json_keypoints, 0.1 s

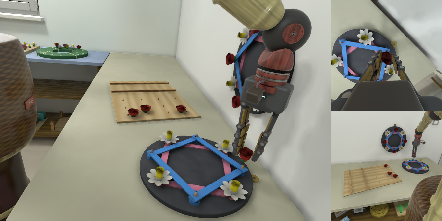R 811 -269 874, 0 0 -100, 66 -75 0, 31. Base. Camera 513 -656 1161, 18 89 -42, 98 -15 10
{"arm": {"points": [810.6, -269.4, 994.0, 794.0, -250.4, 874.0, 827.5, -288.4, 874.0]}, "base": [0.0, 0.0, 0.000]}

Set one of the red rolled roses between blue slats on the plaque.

{"arm": {"points": [811.7, -269.0, 991.4, 795.4, -250.2, 871.4, 828.2, -287.5, 871.4]}, "base": [-0.1, 0.0, 0.000]}
